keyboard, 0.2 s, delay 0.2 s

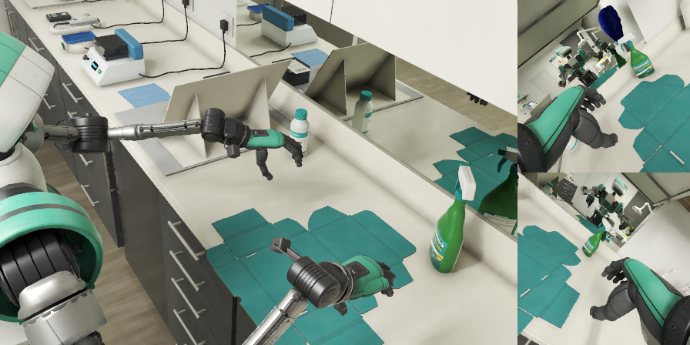R 220 736 664, 22 95 21, 74 -30 60, 66, tips 15 7 125, 21 88 126, 4 89 125, -12 88 122, -27 85 110. L 101 764 1103, 42 91 7, -88 42 -23, 66, tips 15 -7 125, 21 -88 126, 4 -89 125, -12 -87 122, -28 -88 109. Base. Camera 956, 3 58 82, 100 -5 0

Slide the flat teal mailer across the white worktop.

R> d28 f9 w35 i3 q1 l3 x9 thumb 0 -12 1 index 0 5 0 L> d3 f43 w8 i2 e4 l5 x9 thumb -1 13 1 index 0 -5 0
